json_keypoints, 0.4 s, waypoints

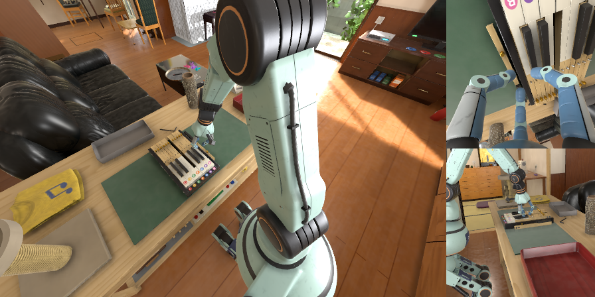R 418 -66 101, 17 19 -97, 71 65 26, 32, tips 0 -18 147, 23 14 147, -23 13 147. Base. Camera 28 159 673, 41 -40 -82, -70 -71 0
{"arm": {"points": [397.0, -88.4, 217.1, 399.5, -82.8, 94.5, 436.2, -49.1, 107.7], "thumb": [0.0, -17.7, 146.8], "index": [23.2, 13.6, 146.5], "middle": [-23.1, 13.4, 146.8]}, "base": [0.0, 0.0, 0.000]}

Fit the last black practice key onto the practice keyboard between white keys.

{"arm": {"points": [387.2, -126.5, 193.9, 388.5, -108.9, 72.5, 392.0, -61.0, 90.3], "thumb": [0.0, -17.8, 147.0], "index": [23.5, 13.9, 146.8], "middle": [-23.1, 13.6, 146.9]}, "base": [0.2, -0.6, 0.000]}
